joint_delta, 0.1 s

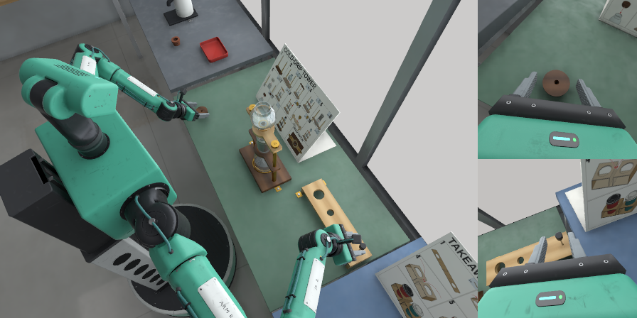R joints 97 93 -123 121 20 -51 -93, 510 -559 187, 68 -33 -66, -44 -90 -1, 44. L joints 42 68 -93 121 -10 -58 -80, 487 341 31, 74 7 -67, 9 -100 -1, 82. Torso joints 641. Base. Camera 122 -582 1215, 25 43 -87, 78 -61 -8

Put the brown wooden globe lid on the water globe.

R500500500500500500500500 L495492500485494506505500 B500500500
